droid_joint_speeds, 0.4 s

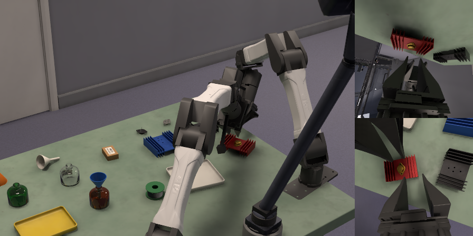R joints -22 38 86 84 61 45, 375 -307 55, -20 60 -77, 96 29 -2, 40. L joints 63 54 48 36 85 -6, 328 -256 63, 23 -64 -73, 94 33 1, 28. Camera -668 960 1005, 62 -61 -50, -69 -72 2

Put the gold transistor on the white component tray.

[0.04, -0.07, 0.25, -0.24, -0.04, 0.05, 0.47, 0.03, 0.19, -0.23, -0.02, 0.01, 0.03, 0.63]
